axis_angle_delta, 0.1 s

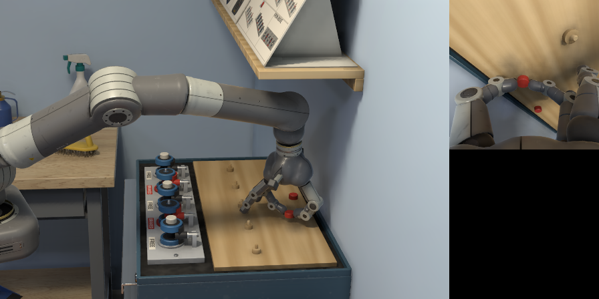R 725 -242 34, 14 11 -98, -52 85 3, 19, tips 0 -24 158, 30 107 170, 0 18 160, -30 105 171. Base. Camera -168 -1582 799, 44 83 -35, 89 -46 2

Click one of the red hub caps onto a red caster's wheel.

position: -2.9 1.3 1.6; gripper: 0.4; thumb: 0.0 0.3 -0.1; index: 0.0 -0.5 0.2; middle: 0.0 -0.4 -0.2; ring: 0.0 -0.4 0.2
base: 0.0 0.0 0.0
